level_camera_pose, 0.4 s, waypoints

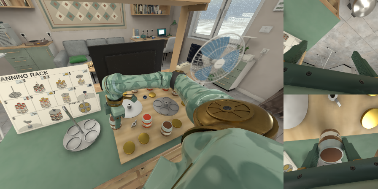R -132 407 290, -14 99 -9, 53 0 -85, 54. L -459 179 -125, -33 90 27, -61 1 -79, 110. Base. Head -52 39. Camera 488, 0 63 78, 100 0 0
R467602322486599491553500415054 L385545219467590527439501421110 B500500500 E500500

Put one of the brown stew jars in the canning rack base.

R444596311485599492552501415041
